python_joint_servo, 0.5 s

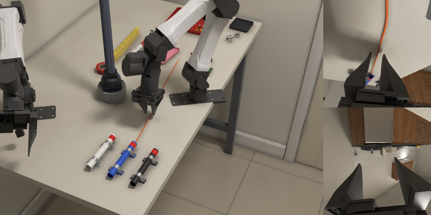R joints 3 -45 164 -10 91 -10, 355 -298 910, 95 2 -31, -8 98 -18, 75. L joints 70 -21 143 42 103 40, 137 117 824, 30 -17 -94, 48 88 0, 26. Camera 1327 -48 1836, -76 13 -64, 17 99 1
right.servo_j([0.048, -0.791, 2.858, -0.181, 1.596, -0.179])
right.gripper.move(0.075)
left.servo_j([1.223, -0.358, 2.497, 0.737, 1.795, 0.692])
left.gripper.move(0.026)

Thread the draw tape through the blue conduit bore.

left.servo_j([1.299, -0.407, 2.569, 0.744, 1.808, 0.769])
